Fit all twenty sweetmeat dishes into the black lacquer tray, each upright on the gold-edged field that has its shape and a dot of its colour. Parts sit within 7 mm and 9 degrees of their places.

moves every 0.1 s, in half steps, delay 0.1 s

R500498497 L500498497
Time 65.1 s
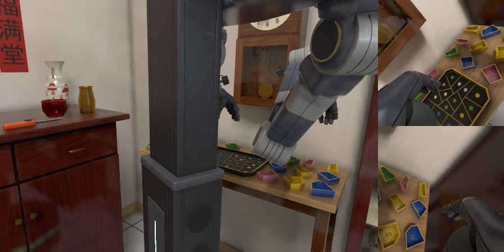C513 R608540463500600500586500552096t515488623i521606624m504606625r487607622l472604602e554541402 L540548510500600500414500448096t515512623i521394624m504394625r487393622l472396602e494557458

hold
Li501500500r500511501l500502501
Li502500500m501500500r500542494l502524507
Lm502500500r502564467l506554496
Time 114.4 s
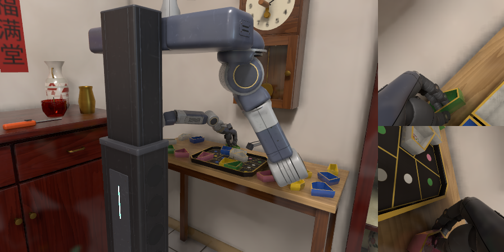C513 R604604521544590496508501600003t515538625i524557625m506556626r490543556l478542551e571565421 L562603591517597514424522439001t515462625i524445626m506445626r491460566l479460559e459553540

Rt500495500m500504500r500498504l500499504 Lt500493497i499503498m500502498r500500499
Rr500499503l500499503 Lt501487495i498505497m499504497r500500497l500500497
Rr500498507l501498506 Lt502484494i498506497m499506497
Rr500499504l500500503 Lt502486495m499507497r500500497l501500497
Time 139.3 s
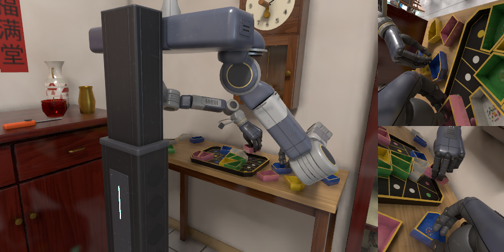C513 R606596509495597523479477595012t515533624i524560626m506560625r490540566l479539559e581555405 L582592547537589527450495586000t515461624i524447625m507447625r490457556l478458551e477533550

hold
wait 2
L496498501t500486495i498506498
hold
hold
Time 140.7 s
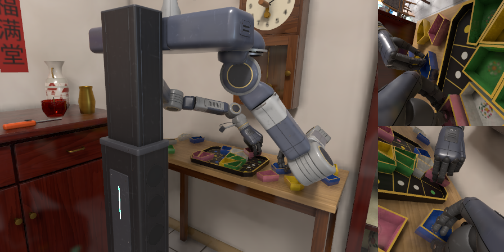C513 R606601509495598521478478595012t515533624i524560626m506560625r490540566l479539559e580556406 L583598547537589529457489590000t515461624i523446625m507447625r490457556l478458551e481533548

R497510500t500503500i500495500m500496500 L496522501t499490496i499505498m499505497
Rt500504500i500494500m500495500 L496514501t500496499i500502499m500502499
Ri500494500m500495500 L497502500t500501500i500499500m500499500
Rt500504501i499494500m500494500 Lt500502500i500497500m500498500
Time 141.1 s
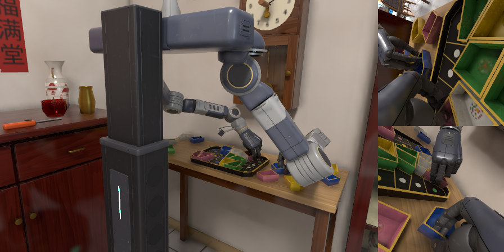C513 R606603509495598521478478595005t515536624i524556626m506557626r490540566l479539559e579557407 L583602548537589528457489590000t515462624i523446625m507447625r490457556l478458551e481536547

Rt500504501m500495500 Lt500503500i500496500m500496500
Rt500501500i499497499m500498500 Lt500504500i500496500m500496500
Rt500505497i499496498m499498498 Lt500504500i500496500m500494500r500502504l500502504
Rt501511495i499494497m499496497r500500497l500500498 Lt500502500r500501504l500501503
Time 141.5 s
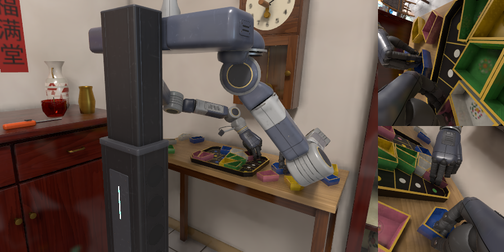C513 R605602509495598521478478595001t515537625i524553626m507554626r490540566l479539559e580557407 L582602548537589529457489590008t515465624i523442625m507443625r490457556l478458551e481536547

Rt501515494i498493497m499494496l501500497 Lr500502507l501502506
Rr500500497
R497496500i498493497r500500497l501501497 L497496500r500500504l500500503
R497486500r500500497 L497486500r500500502l500500502
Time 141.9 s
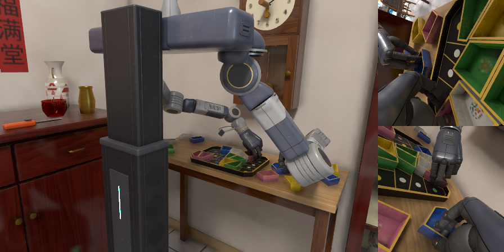C513 R606603509495598521478478595000t515538624i523552625m506553625r490540563l479539556e580557407 L583602548537589529457489590012t515467624i523440625m507439625r490459563l479461557e481536547

R499472498l500500498 L497474500r500500502l500500502
R499458498r500501497l500500498e516484494 L499464498
R496450501e519482494 L496462501
R484454512503504500500r500501497l500501498e511490498 L485470510497492500500r500500501
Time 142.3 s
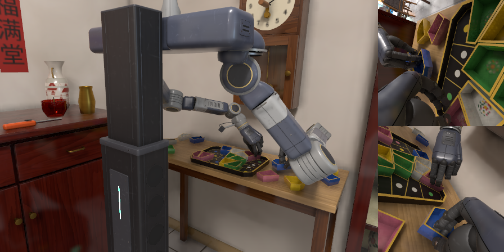C513 R606596509495598521478478595000t515539624i523552625m506553625r490540559l479540554e581555406 L583596548537588529457489590012t515467624i523440625m507439625r490459565l479461559e480534548

R470464523503510500500 L471480525494480500500
R450474540502516499500 L454488542493468501500e449496520
R432484556503520500500r500501499l500501499 L439492558490460501500e435498522
R417492569503522500500 L427494574489456499500e422504517
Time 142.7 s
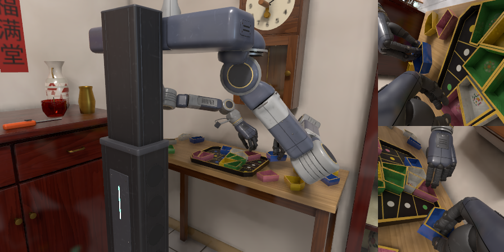C513 R598589516497597523487477596000t515539624i523552625m506553625r490541557l478541552e582555406 L575592555531590531441492581012t515467624i523440625m507439625r490459566l479461559e473532552

R409496579503522500500 L418498582487454498500e416508510
R406496581503524500500r500501499 L415498585489452496500e413508504
R407496578503526500500 L415498585489452496500e419508499
R407498578504524499500 L415498585490452495500e427506495
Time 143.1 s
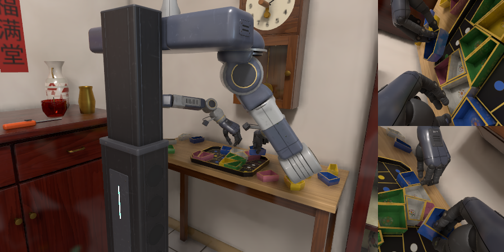C513 R579589534501597524504476597000t515539624i523552625m506553625r490542556l478541551e578560417 L557592574521592532416500555012t515467624i523440625m507439625r490459566l479461559e454533555

R407500578504524499500 L415498585490452495500e431504491
R409500579504526499500 L415498585491454492500e439506487
R409500579504526499500 L416498583492454491500e444508485
R409498579504524499500 L415498585493452492500e450506482
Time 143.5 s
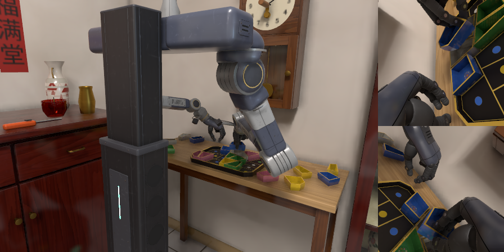C513 R558589552506596526522473594000t515539624i523552625m506553625r490543556l478541551e570564436 L538592593515594531403508521012t515467624i523440625m507439625r490459566l479461559e438535553

R411500577504524499500 L415500585493452492500e457504484
R418500571504524499500 L416498583495452491500e463504485
R430502560503522500500 L416498581496452490500e470504487
R452504542502516499500 L424500574496454490500e478504487
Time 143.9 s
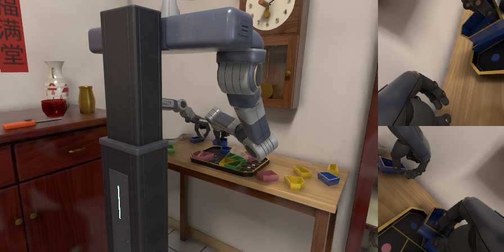C513 R539589568511596527538471588000t515539624i523552625m506553625r490543556l478541551e562559459 L519592612510595531403515484012t515467624i523440625m507439625r490459566l479461559e427536549

R470506523502512499500 L436504561498458491500e486506491
R489504509 L457514542499468493500e496508493
L474520525500480494500e503510495
L489514509502490499500
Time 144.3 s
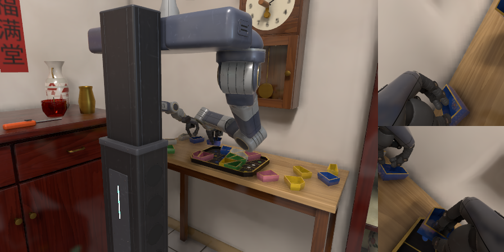C513 R534591574514596526544471585000t515539624i523552625m506553625r490543556l478541551e556555469 L506595625508595531412521457012t515467624i523440625m507439625r490459566l479461559e423537546

hold
hold
hold
hold
hold
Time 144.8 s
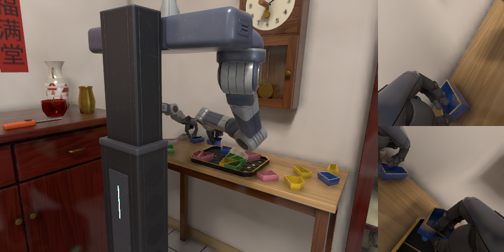C513 R534591574514596526544471585000t515539624i523552625m506553625r490543556l478541551e556555469 L505596626507595532414521454012t515467624i523440625m507439625r490459566l479461559e423538546

L502496496
L503496495
hold
hold
R497508497502504499500 L500502497
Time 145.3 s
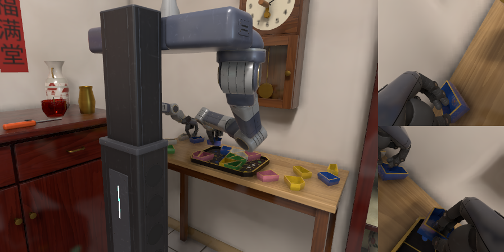C513 R534591574514596526544471585000t515539624i523552625m506553625r490543556l478541551e556555469 L506596626507595532414521455012t515467624i523440625m507439625r490459566l479461559e424538546

R497518497500506497500 L500506497
R497522497499504498500 L500512497
R500520497 L499516496
R500522497 L499520496
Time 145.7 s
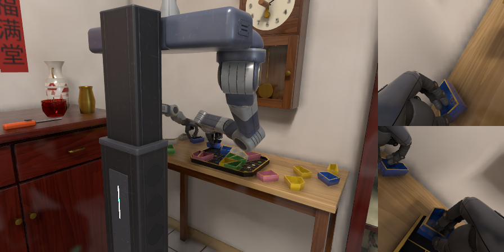C513 R534595574515596525546470584000t515539624i523552625m506553625r490543556l478541551e554555470 L506598626507595532414522455012t515467624i523440625m507439625r490459566l479461559e424539546

R500526500 L500520497
R501526502 L500514497
R504520502t501510497i499495498m500495498 L500508497502500499500t500496500i500503500m500504500
R503510500t500503499i500498499m500498499 Lt500495500i500504500m500505500
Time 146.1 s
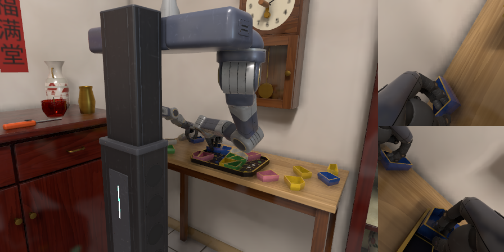C513 R534601574516596525546470584000t515539624i523552625m506553625r490543556l478541551e553555469 L505603626507595532414522455012t515467624i523440625m507439625r490459566l479461559e426541545

Rt500499500i500501500m500501500 Lt500495500i500504500m500505500
Rt500498500i500502500m500502500 Lt500495500i500505500m500505500
Rt500497500i500503500m500503500 Lt500496500i500505500m500505500
Rt500496500i500504500m500504500 Lt500500499i500505500m500503500
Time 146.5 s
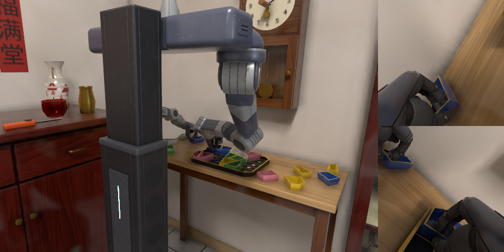C513 R534601574515595525546470584003t515537624i524554625m506555625r490543556l478541551e553555469 L506603626507594532414522455002t515462625i523445626m507445626r490459566l479461559e426542545

Lt501496498i500501499m499502498
Rt500499500i500504500m500503500r500498503l500499503 Lt501490496i499503498m499504497r500500498l500500498
Ri500503500m500502500r500498506 Lt502484494i499504497m499505496r500500497
Rt501500500r500498506l501498506 Li499505498m500506497l501500497
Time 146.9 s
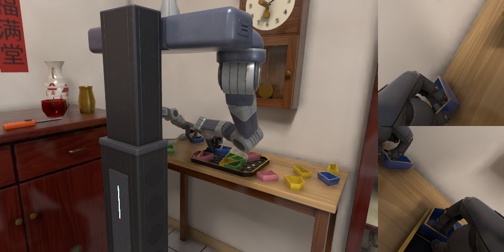C513 R534602574515596525546470584010t515534624i524559625m506559625r490541558l478541553e553555469 L506603626507594532414522455000t515461624i524446625m506446625r490459565l478461558e426542545

R500496497r500500503 L500494497t501486495r500500497
R500488497r500500502l500500503 L500484497t501487496i498506498r500500497l501499498
R500478497r500500502l500500502 L500472497l501499498
R500468497l500500502 L500458497i498507497r500500497l500500498
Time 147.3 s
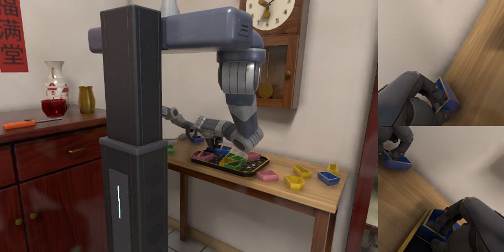C513 R534600574515596525546470584011t515534624i524560625m506560625r490540563l478540557e553555470 L506601626507594532414522455000t515460624i523445625m507446625r490459561l479460556e425541545

R502464496500502500500r500500502 L500448497l500500498e486476512
R516470488498506501500r500500502 L504454489e487478509
R530478479497510503500 L509464479500498500500r500499497l500499498
R548486464497514503500e523506480 L515474466500494500500
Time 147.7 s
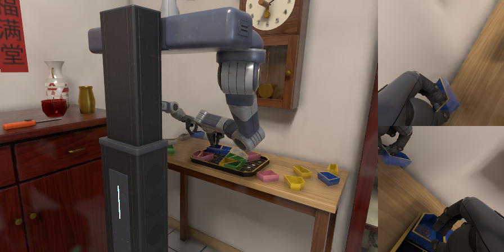C513 R536593573516596524549471582011t515534624i524560625m506560625r490540565l478539559e554555470 L506592624507594532414522455000t515460624i523445625m507445625r491459559l479460553e422537546

R564492452495518504500 L519482455502492499500
R581496443494520505500 L524490445500492497500r499499499l500499499
R591498437494520505500 L525496441500492497500
R594498434494522505500 L527498440502492499500
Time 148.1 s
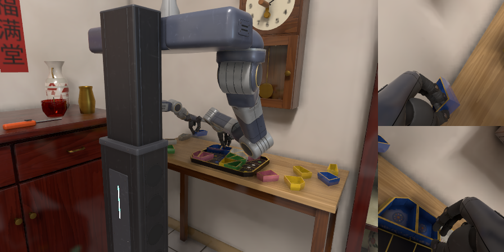C513 R552592562515597518561476576011t515534624i524560625m506560625r490540566l478539559e559558462 L510589614507594533417523450000t515460624i523445625m507445625r490458557l478459552e420540543

R593500433494522505500e521518450 L524498439502492499500
R593500433494522505500e519514452 L524498439502492499500
R594500434494522505500e513514454 L527498440502490499500
R595498433494522505500e509512458 L527498440502490499500
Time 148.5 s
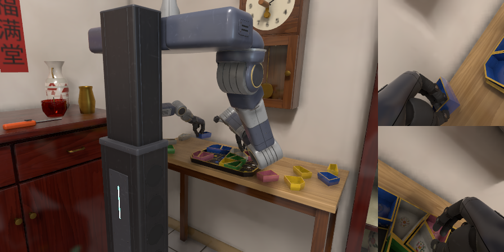C513 R572592548513598512573482565011t515534624i524560625m506560625r490540566l478539559e564563450 L516589601506594534420525445000t515460624i523445625m507445625r490458556l478458551e422550535

R595498433494522505500e506510461 L527498440502492499500
R594500434495522507500e507508465 L526498438502492499500
R594500434495522507500e508504469 L526500438502492499500
R593498433495522507500e508502472 L525500441502492499500
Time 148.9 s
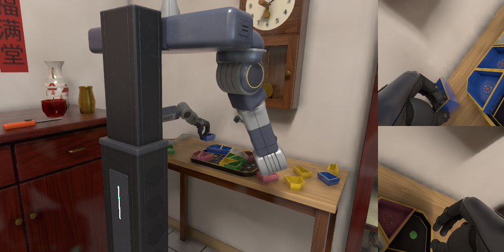C513 R593592533510599506584489553011t515534624i524560625m506560625r490540566l478539559e565566440 L522589588505593535425526439000t515460624i523445625m507445625r490458556l478458551e427559526

R594498434497522505500e509500477 L525498441503492500500
R594500434497522505500e514498480 L526498438503492500500
R594500434497522508500 L526500438502492499500
R584502441497522508500 L524500439502492499500
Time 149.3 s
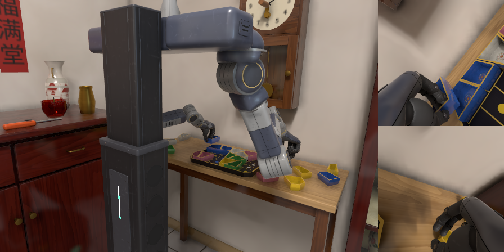C513 R614592518505600502592495538011t515534624i524560625m506560625r490540566l478539559e567566434 L527589575503593537429528435000t515460624i523445625m507445625r490458556l478458551e433566518

R570506450497520505500 L525498441502492499500e529514478
R549516462498514504500 L525500441502492499500e528512484
R530522477500508503500 L524500439502492499500e530510482
R512516490500504500500 L524500439502492499500e529508485
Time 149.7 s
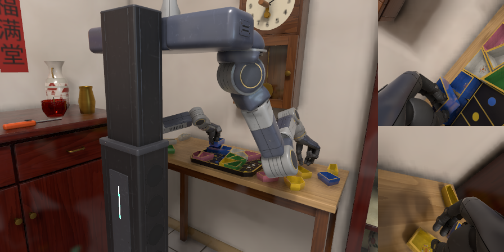C513 R628595508500600500597500526011t515534624i524560625m506560625r490540566l478539559e570565432 L533589562501592538434529431000t515460624i523445625m507445625r490458556l478458551e439570512

R503504497 L523500441502492499500e530506492
L521500448502492499500
R497498500 L517502456502492499500
L512506468500494500500
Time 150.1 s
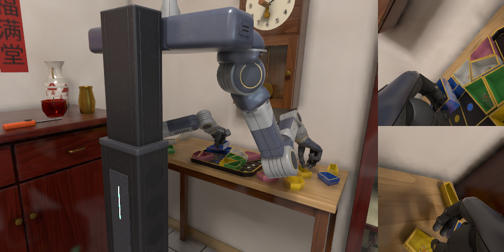C513 R629597508500600500597500525011t515534624i524560625m506560625r490540566l478539559e570565432 L539589550500592539438531428000t515460624i523445625m507445625r490458556l478458551e445571509

L507508478500496500500i499506498m499508496r500499499
L502504490
hold
L497500500
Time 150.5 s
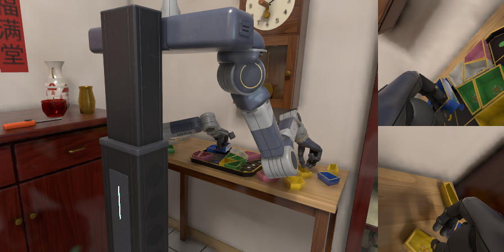C513 R629597508500600500597500525011t515534624i524560625m506560625r490540566l478539559e570565432 L540590546499592539440531426000t515460624i523445625m507445625r490457556l478458551e448572509

hold
L497500500
R499502498500502500500 L494508500501498502500
R499508498 L492518499501496502500
R499512498 L494522500
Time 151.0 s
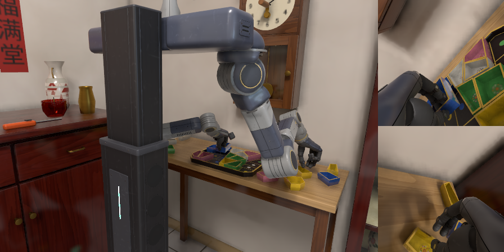C513 R629597508500600500597500524011t515534624i524560625m506560625r490540566l478539559e570565432 L540591547498592540441531426000t515460624i523445625m507445625r490457556l478458551e448572509

R499514498 L497522500
R499516498500500500500 L497524500
R497516500 L499528498
R497512500 L502526499e498498501
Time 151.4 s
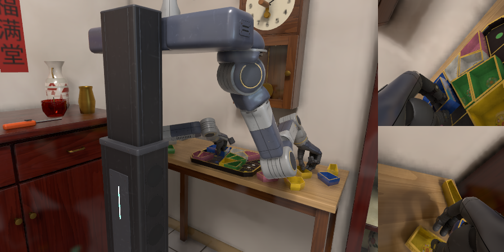C513 R629600508500600500597500524011t515534624i524560625m506560625r490540566l478539559e569566432 L539597547497592540441531425000t515460624i523445625m507445625r490457556l478458551e447572506

R499508498t500503501i500496500m500496500 L501522502t501491497i499505498m499506497
R499504498i500495500m500495500 L500512500t500497499i500502499m500502499
Rt500504500i500495500m500495500 Lt500501500i500499500m500499500
Rt500506500i500494500m500495500 Lt500502500i500498500m500498500
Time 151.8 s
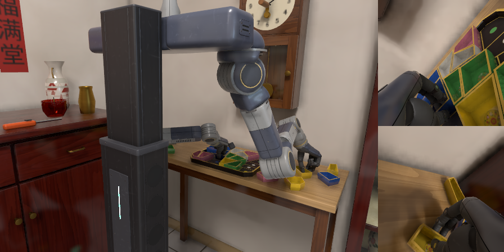C513 R629603508500600500597500524007t515535625i524558626m506557625r490540566l478539559e568566431 L540602547497592540441531425000t515460624i523445625m507445625r490457556l478458551e447572505

Rt499506500i500494500m500495500 Lt500503500i500497500m500497500
Rt500501500i500497500m500499500 Lt500504500i500496500m500496500
Rt500506497i499497498m500498498r500500499
Rt501512495i498495497m500496497r500500497l501500497 Lt500503500r500502504l501502502
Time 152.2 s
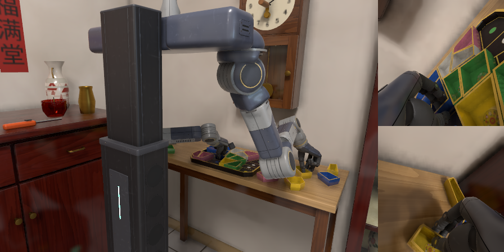C513 R629603508500600500597500524001t515538626i525553626m506554626r490540566l478539559e568566432 L540602547497592540441531425006t515463624i524442625m507442625r490457556l478458551e447572505

Rt501515494i498494497m500494496 Lt500502500r500501504l500501503
Rr500500497 Lr500502507l501502506
R499496498i498493497m499493497r500500497l501500498 Lt500501500l500501505
R499486498l500500498 L497488500m499500500r500500504l500500503
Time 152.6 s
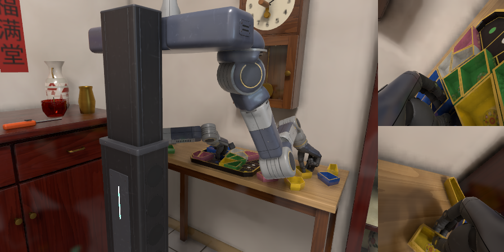C513 R629603508500600500597500524000t515539624i524553625m507554625r490540563l479539557e568566431 L540602547497592540441531425011t515466624i524440625m507440626r490459560l478460554e447572505

R499472498r500500497l500500498 L497476500r500500502l500500502
R497458500t502514495r500500497l500500498 L499466498r500500502
R496450501500498500500 L496464501
R485454507500488500500r500501498l500501498 L492470515497492497500r500500502l500500501
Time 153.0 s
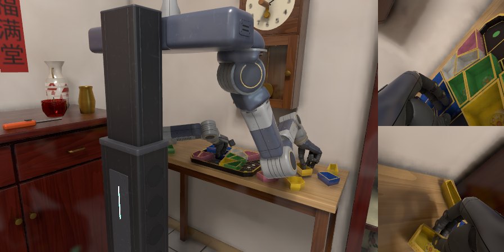C513 R629598508500600500597500524000t515539624i523553625m506553625r491540559l479539554e569565432 L540597547497592540441531425011t515466624i524440625m506440626r490459564l478460558e447572507

R471464515500474500500 L483480533495480494500
R450476528500458500500e503500492 L473486555492470488500
R431484539498446501500r499501499l500501499 L465492575490462485500
R416490546498438501500 L458494592490458482500
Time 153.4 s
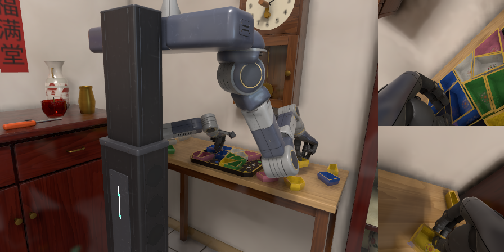C513 R623590511500600500591500542000t515539624i523553625m506553625r491541558l479540552e570565431 L537593554497593536454530417011t515466624i524440625m506440626r490459566l478460559e449571510

R406496553500434500500 L453496602491456481500e503488531
R404498554500434500500r500501499l500501499 L449498606493454480500e502486536
R402498555501434502500 L449498606494452478500e505486536
R402498555500434503500 L450500604497454479500e507486536
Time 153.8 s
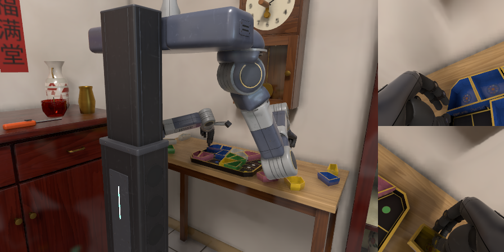C513 R603589523500600499560501580000t515539624i523553625m506553625r490542557l478541552e569565431 L527592576500596528489528405011t515466624i524440625m506440626r490459566l478460559e449569516

R403498553498434501500 L450498604500454479500e510482539
R403498553500434500500 L450498604503454479500e511478541
R404498554500434500500 L452498603504454478500e515476542
R404498554500434500500 L452498603507454478500e520474544
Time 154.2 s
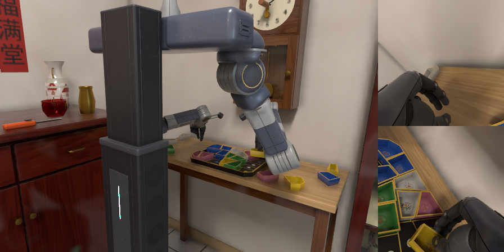C513 R581589535500600498513502599000t515539624i523553625m506553625r490542556l478542551e573562437 L517592599506596528527525407011t515466624i524440625m506440626r490459566l478460559e451565524

R404498554501434502500 L452498603509454479500e522470547
R404498554500434503500 L450500601510454481500e528462550
R404498554498434501500 L453500599513454481500
R404498554500434500500 L458500589514456483500
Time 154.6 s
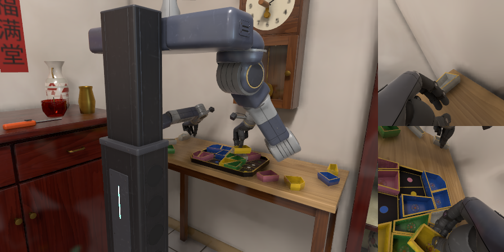C513 R560589548501600498463502593000t515539624i523553625m506553625r490542556l478542551e577555451 L506592623510593536562523425011t515466624i524440625m506440626r490459566l478460559e456559534

R406498553500434500500 L465504575514460485500
R413500546500438500500 L474514552511470491500
R426502540502442499500 L484522530508480493500
R447506527503456500500 L494514511
